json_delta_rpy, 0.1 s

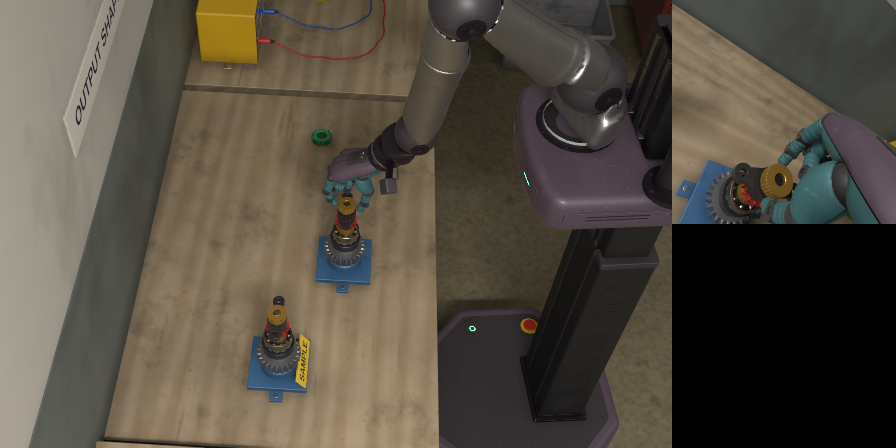R 452 -16 191, 0 0 -100, 96 -29 0, 23, tips 16 20 125, 16 71 126, 7 44 69, -10 42 62, -22 41 56. Base. Camera 576 1091 1536, -6 -62 -78, -100 7 2

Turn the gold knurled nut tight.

{"arm": {"grip": 0.16, "thumb": {"thumb_x": -6.2, "thumb_y": 4.2, "thumb_z": 0.0}, "index": {"index_x": 6.4, "index_y": -4.3, "index_z": 0.0}}}
